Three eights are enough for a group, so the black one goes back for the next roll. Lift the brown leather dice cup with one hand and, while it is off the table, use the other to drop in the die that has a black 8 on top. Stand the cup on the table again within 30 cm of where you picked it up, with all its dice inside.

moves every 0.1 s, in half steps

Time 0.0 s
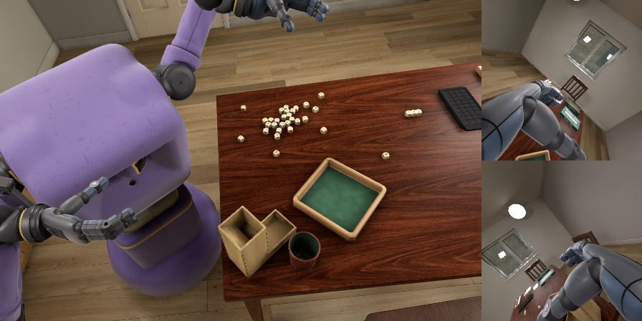C552 R430619324576513564565497424083t517489604i526592607m507592607e349678291 L521591403564528428430484431083t517511604i526408607m507408607e472598489

R498498500 L498498502t500499500i500501500m500501500
L505508503504502501500t500489501i500512500m500512500
L517526507511506502500
L534548511519508505500t500485501i500511500m500511500
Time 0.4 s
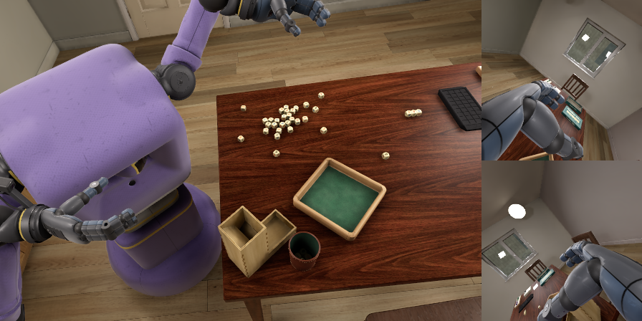C552 R430619324576513564565497424083t517489604i526592607m507592607e349678291 L524595404561533428428487432067t517501605i526418607m507418607e473601490

L549568514528512508500t500487500i500511500m500511500
L555578515532514509500t500487500i500512500m500512500
L557582517532514511500t500488500i500512500m500512500
R496496503 L558582519532514511500t500495500i500510500m500510500
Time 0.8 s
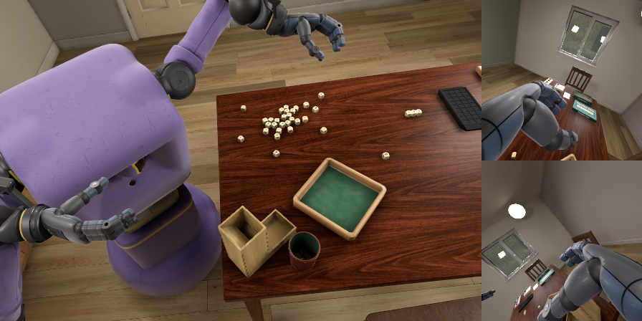C552 R430619324576513564565497424083t517489604i526592607m507592607e349678291 L537614408551554433422496438040t517487606i526431607m507431607e481612493

L557582517532514509500t500497500i500505500m500505500
L557584517532514507500t500498500i500504500m500504500
L558584519529514505500t500497500
L558584521525516506500i500504499m500502499
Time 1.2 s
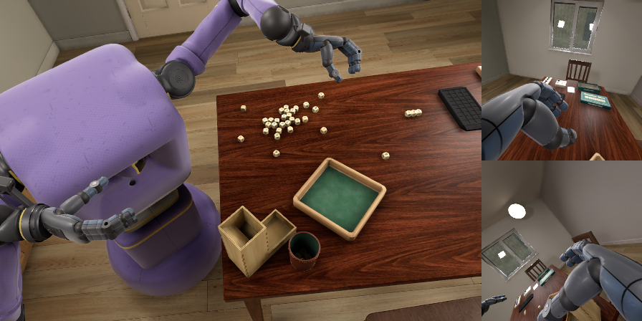C552 R430619324576513564565497424083t517489604i526592607m507592607e349678291 L550633412540571442415505448032t517484606i526436607m507436607e485621494

L560584523521514505500t501490499i500508498m500505499
L560584523516514501500t500499500i500500499m500500499
L561584525512516498500i500498500m500498500
L561582527508516497500
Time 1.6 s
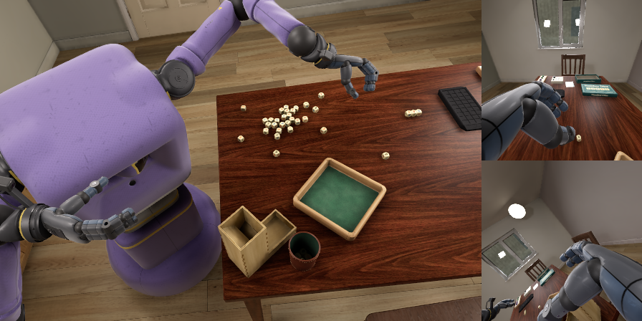C552 R430619324576513564565497424083t517489604i526592607m507592607e349678291 L562651416533577445410509458027t517481605i526438606m507438606e486625495

L559582529501514496500
L559582529495514493500
L559580529492516491500
L555574528492516491500
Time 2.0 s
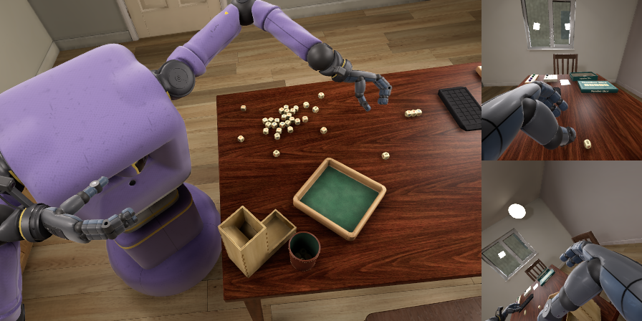C552 R430619324576513564565497424083t517489604i526592607m507592607e349678291 L577672423529574439405512470031t517483606i526436606m507436606e488629495

L547562525493512493500
L533544517493508495500
L520526511495506497500
L509512507
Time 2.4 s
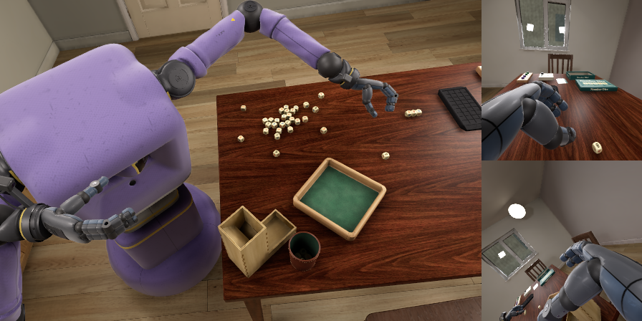C552 R430619324576513564565497424083t517489604i526592607m507592607e349678291 L584681426527571435404514475031t517483606i526436606m507436606e491634493

hold
hold
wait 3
L496492499
hold
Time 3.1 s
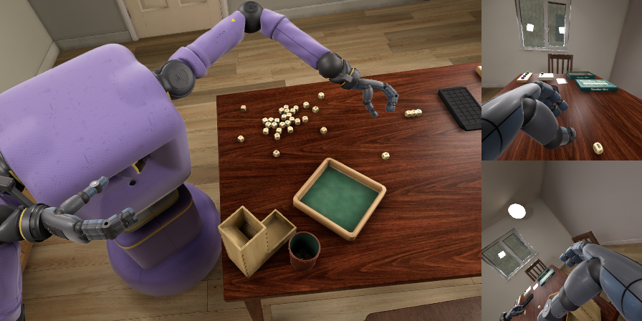C552 R430619324576513564565497424083t517489604i526592607m507592607e349678291 L584681426527571435404514475031t517483606i526436606m507436606e491635493

L496494501
hold
hold
L494510491500504498500
L491526481502508498500
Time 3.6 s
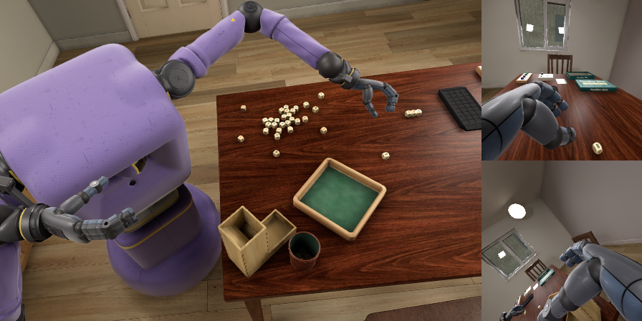C552 R430619324576513564565497424083t517489604i526592607m507592607e349678291 L584682426527570434404515477031t517483606i526436606m507436606e492635493

L490540473502512498500
L489548467502516498500
L487548470502514498500
L488538476502512498500
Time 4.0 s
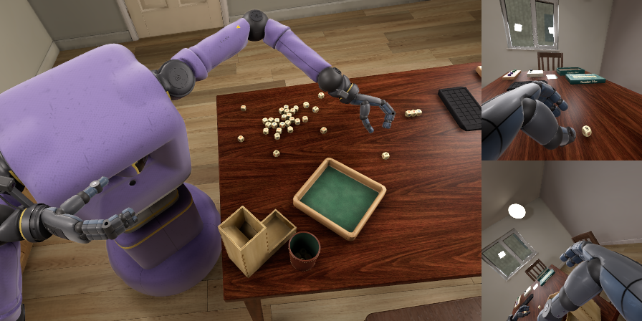C552 R430619324576513564565497424083t517489604i526592607m507592607e349678291 L582692419521571433402516487031t517483606i526436606m507436606e495641490

L491524481502508498500
L494514489500504498500
L495504497
hold
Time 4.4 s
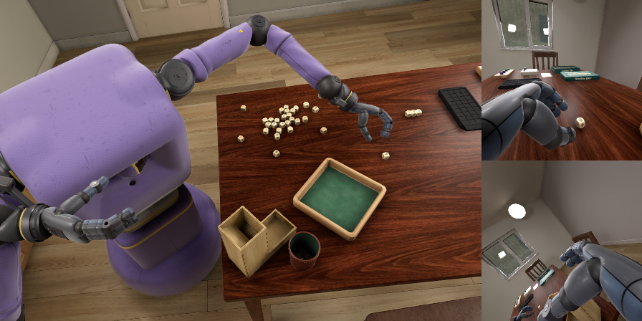C552 R430619324576513564565497424083t517489604i526592607m507592607e349678291 L581697416519571432402517491031t517483606i526436606m507436606e496644489

hold
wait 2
L496498501
L496498503
hold
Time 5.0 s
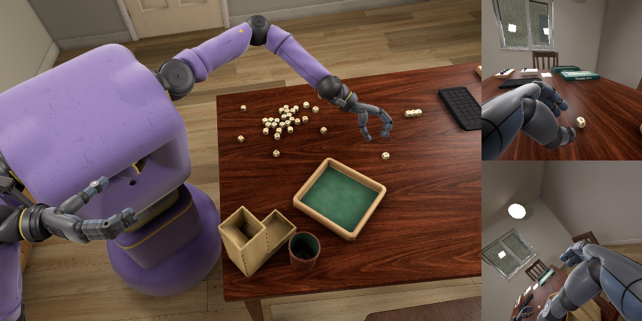C552 R430619324576513564565497424083t517489604i526592607m507592607e349678291 L581697416519571432402517491031t517483606i526436606m507436606e496644489

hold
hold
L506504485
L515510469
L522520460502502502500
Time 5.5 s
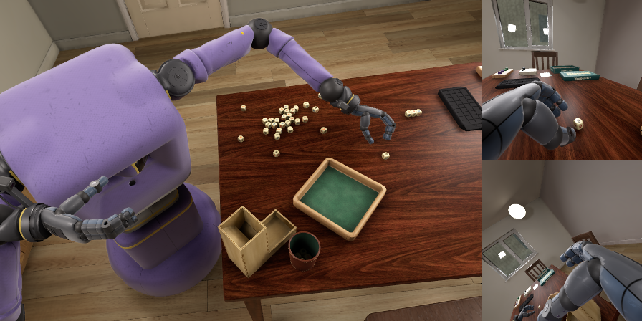C552 R430619324576513564565497424083t517489604i526592607m507592607e349678291 L583698413519571432402517491031t517483606i526436606m507436606e498647486

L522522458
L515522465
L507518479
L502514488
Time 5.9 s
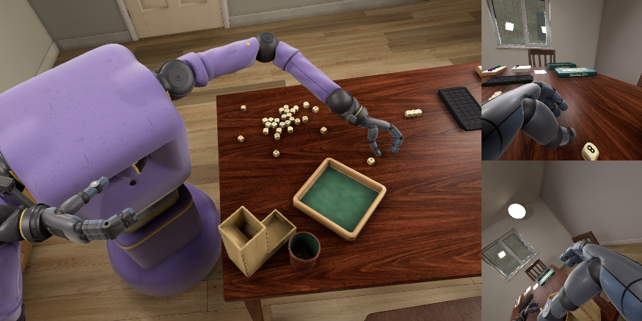C552 R430619324576513564565497424083t517489604i526592607m507592607e349678291 L587704406518572433402517492031t517483606i526436606m507436606e502655480

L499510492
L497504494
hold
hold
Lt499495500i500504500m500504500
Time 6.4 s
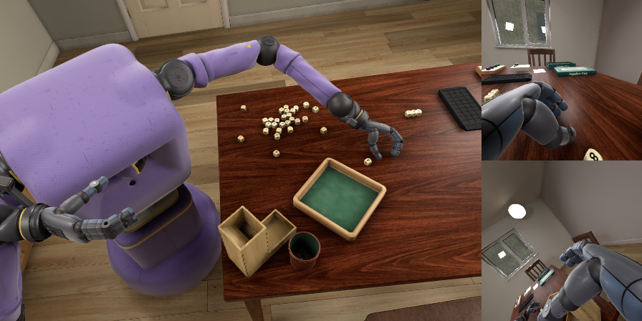C552 R430619324576513564565497424083t517489604i526592607m507592607e349678291 L587705405518572432402517492030t517482606i526436606m507436606e502656479

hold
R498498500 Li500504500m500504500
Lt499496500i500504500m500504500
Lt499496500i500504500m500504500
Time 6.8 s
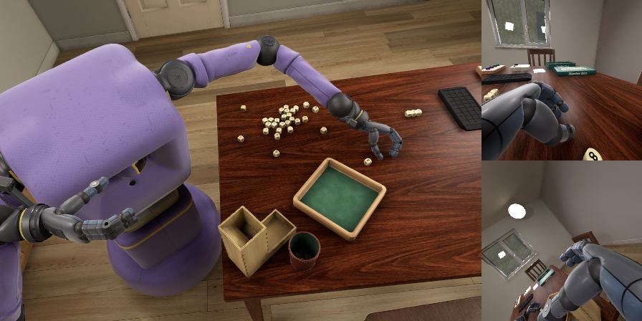C552 R430619324576513564565497424083t517489604i526592607m507592607e349678291 L587705404518572433402517492021t518478606i526441606m507441606e502656479

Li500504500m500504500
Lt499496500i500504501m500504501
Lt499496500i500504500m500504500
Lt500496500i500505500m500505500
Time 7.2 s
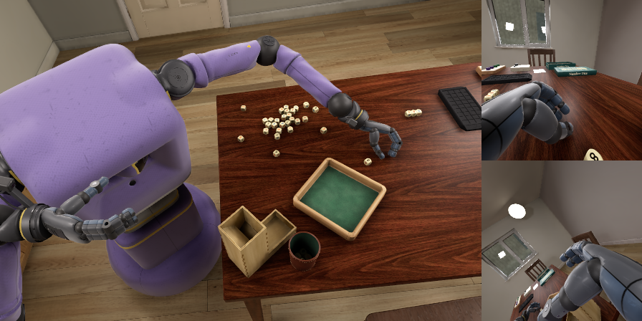C552 R430619324576513564565497424083t517489604i526592607m507592607e349678291 L588705405518572433402517492013t517473606i526445607m507445607e502656479

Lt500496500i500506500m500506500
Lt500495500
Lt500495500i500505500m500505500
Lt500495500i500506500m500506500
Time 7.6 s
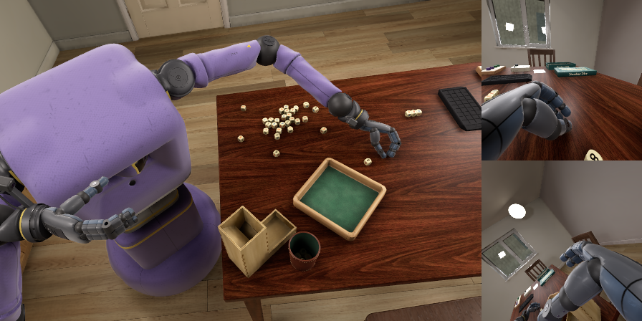C552 R430619324576513564565497424083t517489604i526592607m507592607e349678291 L588705405518572433402517492004t517469606i526449607m507449607e502656479

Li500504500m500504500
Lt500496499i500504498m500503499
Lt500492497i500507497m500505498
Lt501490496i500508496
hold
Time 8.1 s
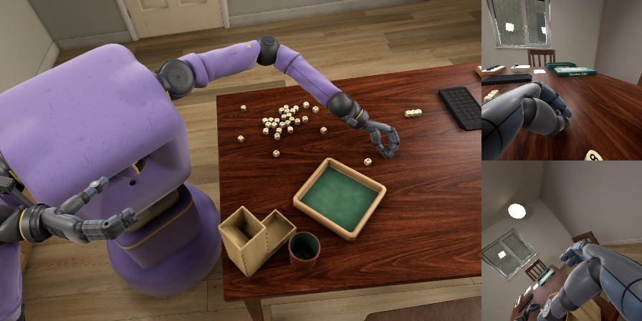C552 R430619324576513564565497424083t517489604i526592607m507592607e349678291 L588705405518571433402517492000t517463605i526454606m507454606e502656479

Lt500499500i500502499m500501500
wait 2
L494490499500494502500t500500499i500501500m500499500
L489478498502490502500t500508500i500493500m500493500
L483462497502484502500t500516501i500486500m500484501
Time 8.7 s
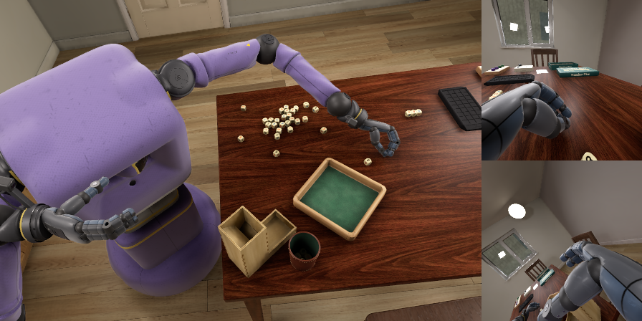C552 R430619324576513564565497424083t517489604i526592607m507592607e349678291 L587702404521573435402516487000t517467605i526451607m507451607e502655480

L475456496502480502500t500518501i500483500m500487500
L461466494502478502500i500488500m500488500
L448482490504476501500
L446498491504476501500
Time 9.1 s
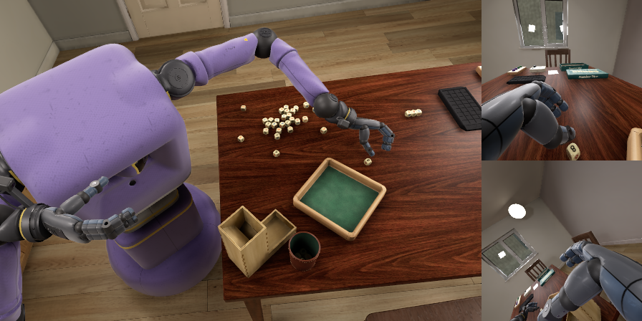C552 R430619324576513564565497424083t517489604i526592607m507592607e349678291 L579697403530574440405516472029t517482606i526437607m507437607e501651482

L450508490502480502500
L466518489502488502500t500501500
L482526491502494500500
L493524495500496500500
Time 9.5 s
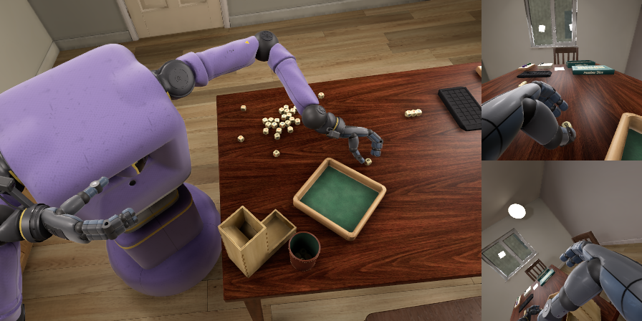C552 R430619324576513564565497424083t517489604i526592607m507592607e349678291 L572702401536576445409516463031t517483606i526436607m507436607e501653481

L499518496
L500512498
L500508498
hold
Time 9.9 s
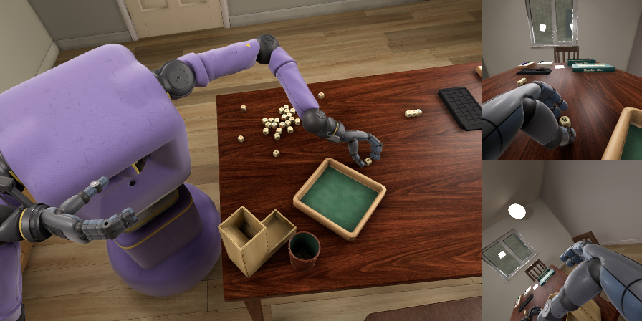C552 R430619324576513564565497424083t517489604i526592607m507592607e349678291 L573705400536575445409515462031t517483606i526436607m507436607e502655480

L498500500
Lt500495500i500505500m500505500
hold
Lt499495500i500505500m500505500
Lt499495500i500506500m500506500
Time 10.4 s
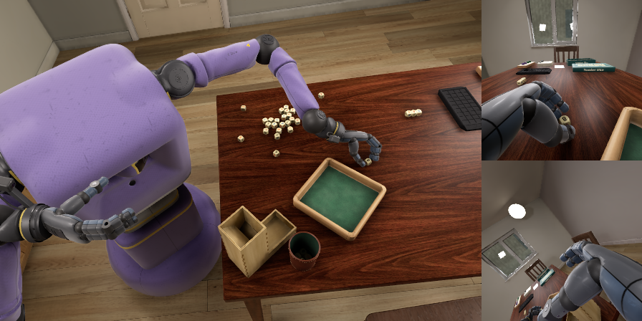C552 R430619324576513564565497424083t517489604i526592607m507592607e349678291 L573705400536575445409515462023t518479606i526440607m507440607e502656480

Lt499496500i500505500m500505500
Lt499496500i500506500m500506500
Lt500495500i500506500m500506500
Lt500495500i500506500m500506500
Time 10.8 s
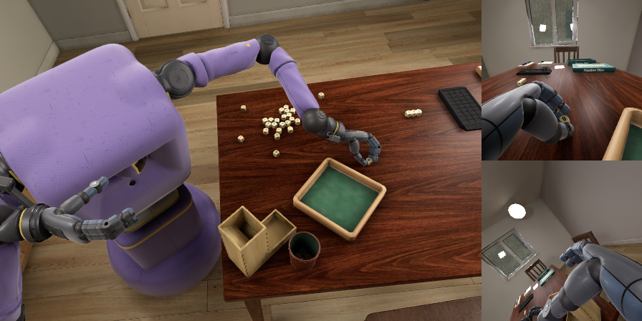C552 R430619324576513564565497424083t517489604i526592607m507592607e349678291 L573705400536575445409516462013t517474606i526446607m507446607e502656480

Lt500500499i500507499m500501499
Lt500500499i500507499
Li500508499m500500499
Li500507499
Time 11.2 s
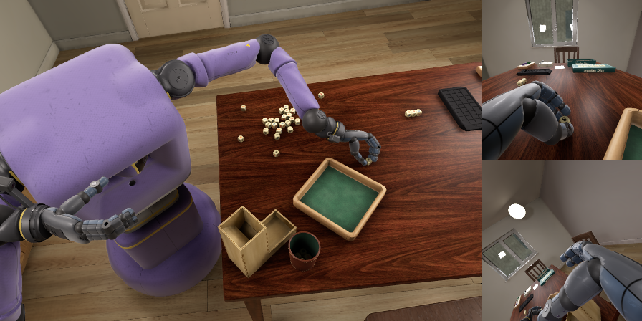C552 R430619324576513564565497424083t517489604i526592607m507592607e349678291 L573705400536575445409516462012t517475606i526448607m507448607e502656480

Lt499500500
Li500507499
hold
Lt500499500i500503499m500501499
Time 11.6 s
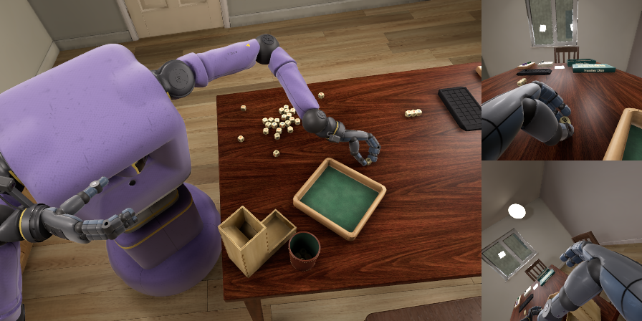C552 R430619324576513564565497424083t517489604i526592607m507592607e349678291 L573705400536575445409516462012t517476606i526449607m507449607e502656480

Lt500494499i500504498m500503499
Lt501491498i500507497m500504498
Lt501488497i500508497m500505498
Lt500490497
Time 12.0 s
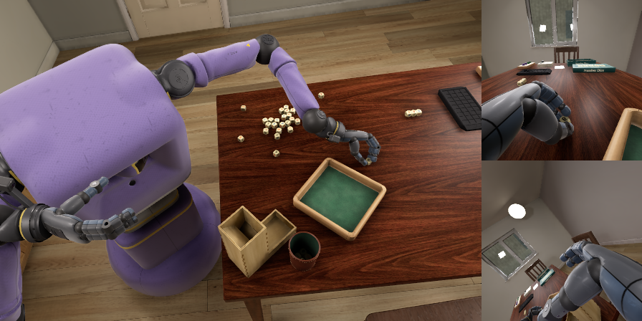C552 R430619324576513564565497424083t517489604i526592607m507592607e349678291 L573705400536575445409516462009t518474606i526449607m507449607e502656480

Li500508497
hold
hold
R503508508496498503500t500511501i500488500m500488500 L494484499500504500500
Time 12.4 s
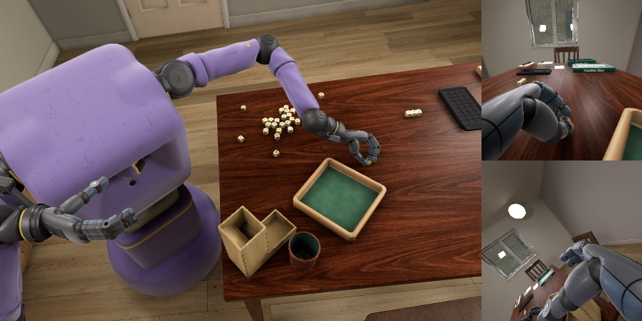C552 R430619324576513564565497424083t517489604i526592607m507592607e349678291 L573705400536575445409516462008t519473605i526449607m507449607e502656480

R513520516492496503500 L489466498500506500500
R521534527489492506500t500512501i500489500m500489500 L486438498500510500500t497492498i500507498
R526546534485490508500t500512500i500489500m500489500 L477424498500516500500t497494498i500505498m500503499
R532554537484490511500t500512500i500488500m500488500 L457430495500524500500
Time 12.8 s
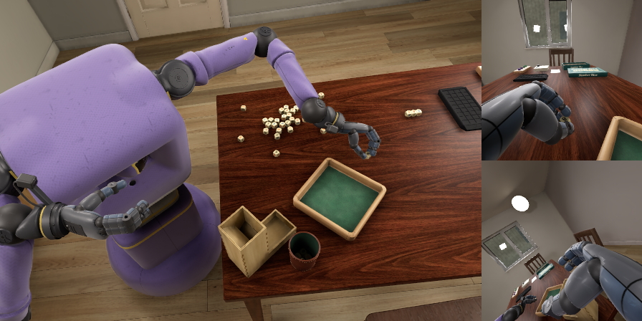C552 R434625329572520566568495427064t517501606i526580607m507580607e351680292 L571696400532576443407516467008t518474605i526450607m507450607e500649484

R535556541484490511500t500512500i500488500m500488500 L436452490500532500500t497495499i500504498m500502499
R535558543484488511500t500506500 L423470486500536500500t497495499
R533558541484488511500t500507499i500496499m500498499 L419486485500536500500
R535556541483490509500t500502500i500495500m500495500 L417496485500534500500
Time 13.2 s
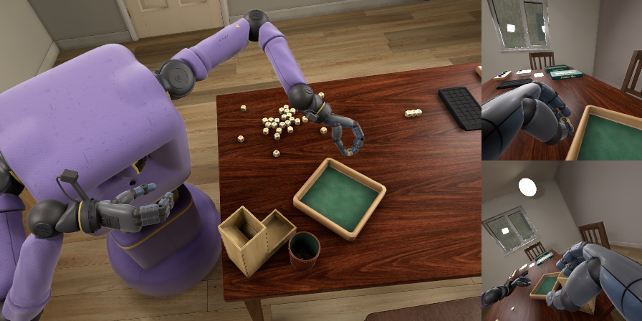C552 R443640339563536569576492435038t517513606i526567607m507567607e355682295 L554688397516576437401515494010t517476606i526450607m507450607e495639490

R537556541481490509500t500503500i500496500m500496500 L415502485500536500500t499494499m500501500
R535556541484488511500t500504500i500496500m500498500 L415504485500536500500e484488515
R535556541484488511500t501516497i500489497m500494499 L417504485500534500500
R537558541483490509500t500503499i500497499m500498499 L415504485500536500500
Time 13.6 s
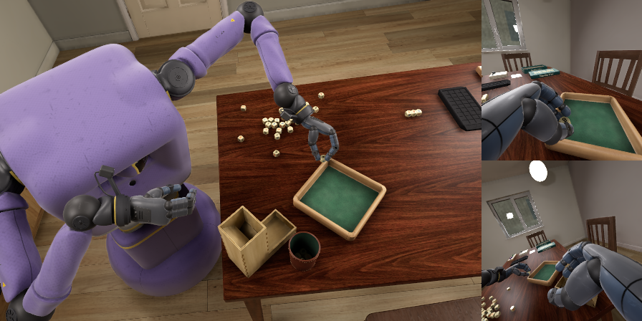C552 R452654348554550568582490443028t517519605i526562606m507562606e362684298 L535689393499576435403515520010t517475606i526450607m507450607e490635494

R537558541485490507500t500498500i500501500m500501500 L415506485500536500500e491504509
R537558541487488506500 L414506483500536500500e494518511
R539556540487488506500t500495501 L412508482500536500500e497522509
R541556538488490504500 L410518484500534500500e501526504
